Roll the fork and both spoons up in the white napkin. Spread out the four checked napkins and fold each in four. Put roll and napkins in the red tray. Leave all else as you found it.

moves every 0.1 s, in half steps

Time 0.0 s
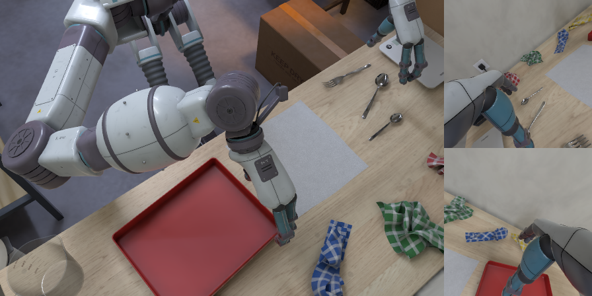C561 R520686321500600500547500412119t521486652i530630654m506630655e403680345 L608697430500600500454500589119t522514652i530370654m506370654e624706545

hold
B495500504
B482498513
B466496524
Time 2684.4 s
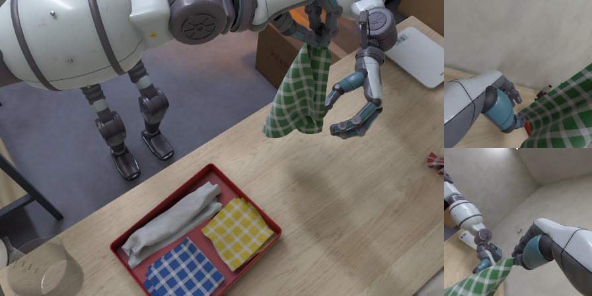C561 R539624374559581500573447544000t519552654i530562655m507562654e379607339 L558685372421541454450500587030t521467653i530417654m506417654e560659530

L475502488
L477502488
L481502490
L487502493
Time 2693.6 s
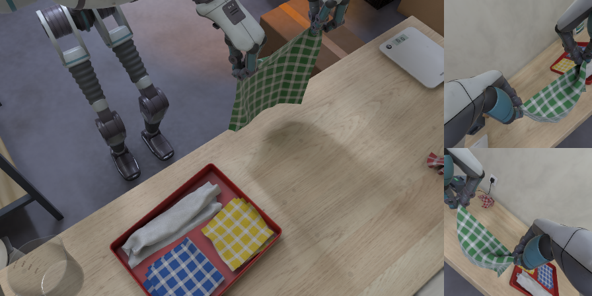C561 R507660389500600500572500431000t519552653i530563655m507561653e388580354 L552660421500600500456500590000t520451653i530437655m505440653e555634556

hold
hold
hold
hold
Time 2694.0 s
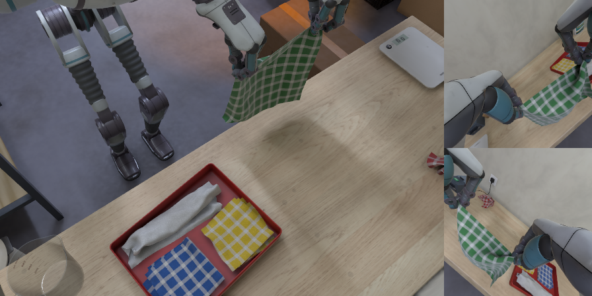C561 R507660389500600499572500431000t519552653i530563655m507561653e388580354 L552660421500600500456500590000t520451653i530437655m505440653e555634556

hold
hold
hold
hold
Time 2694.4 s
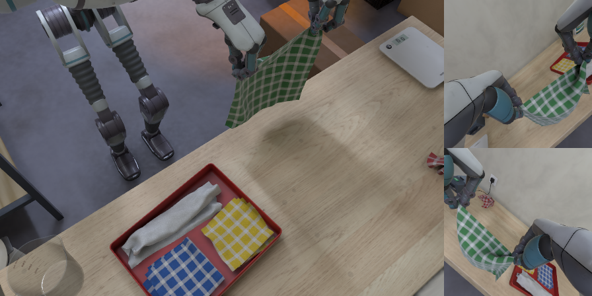C561 R507660389500600499572500431000t519552653i530563655m507561653e388580354 L552660421500600500456500590000t520451653i530437655m505440653e555634556

hold
hold
hold
hold
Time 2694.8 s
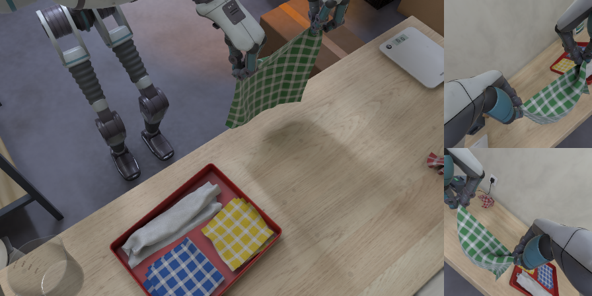C561 R507660389500600499572500431000t519552653i530563655m507561653e388580354 L552660421500600500456500590000t520451653i530437655m505440653e555634556

R484504519e497492506 L486504521
R468508537e494492503 L472508542
R455512556e495514489 L462512561
R450514562e499522486 L458514566
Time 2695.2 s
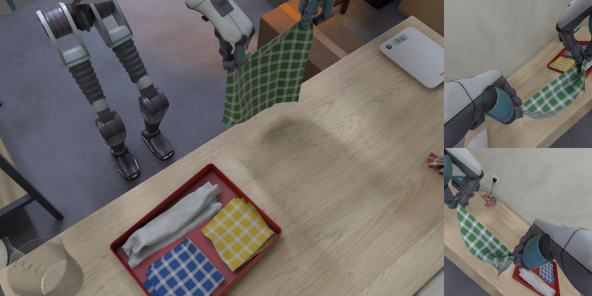C561 R500662397500600499572499431000t519552653i530563655m507561653e387580354 L546662430501600499456501590000t520451653i530437655m505440653e552636563

R455524552 L463524557
R466528539 L470528543
R479538528 L479536530
R486546519 L488544519
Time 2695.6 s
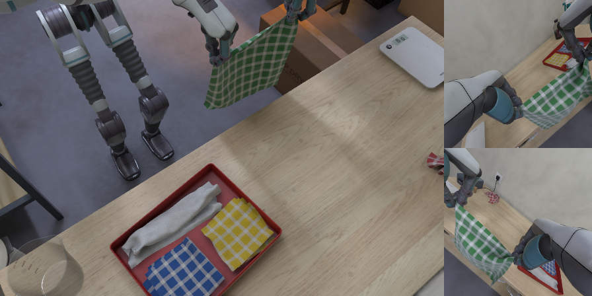C561 R494669405500600499572499431000t519552653i530563655m507562653e388583353 L540669439501600499456501590000t520451653i530437655m505440653e546639574

R491556513e520518496 L493556513
R493566511e525524494 L491566511
R493572509e529532493 L493572509
R493574505e529536491 L495576508
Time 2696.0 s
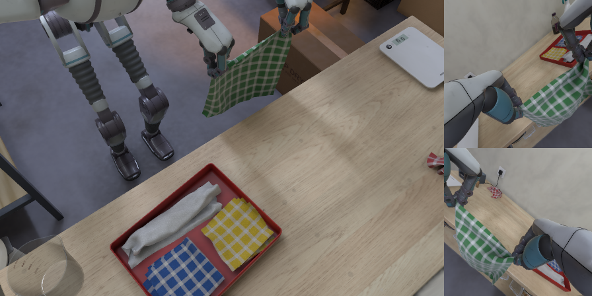C561 R492683408500600499572500431000t519552653i530563655m507562653e394588351 L538683441500600500456500590000t520451653i530437655m505440653e544642578

R496574504e529538491 L498574504
R498572502e529538493 L500572502
R500572500502500500500e525544490 L500572500502500500500
R502570498502500502500e523546488 L502570498
